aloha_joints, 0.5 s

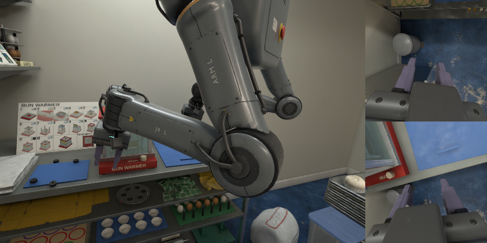R joints -33 17 -18 137 29 -82 41, 295 -227 210, 34 0 -94, -67 -70 -24, 56. L joints -33 4 3 137 -37 -82 -8, 297 223 208, 34 0 -94, -67 -70 -25, 42. Torso joints 665. Base. Camera -183 567 482, 52 -82 -25, -84 -54 5
[-0.579, 0.071, 0.055, 2.385, -0.638, -1.430, -0.145, 0.44, -0.569, 0.297, -0.305, 2.395, 0.502, -1.432, 0.715, 0.60, 0.665, 0.000, 0.000, 0.000]

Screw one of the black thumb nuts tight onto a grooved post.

[-0.580, 0.068, 0.057, 2.385, -0.639, -1.430, -0.148, 0.44, -0.568, 0.300, -0.308, 2.395, 0.502, -1.432, 0.719, 0.60, 0.665, 0.029, 0.069, -0.268]
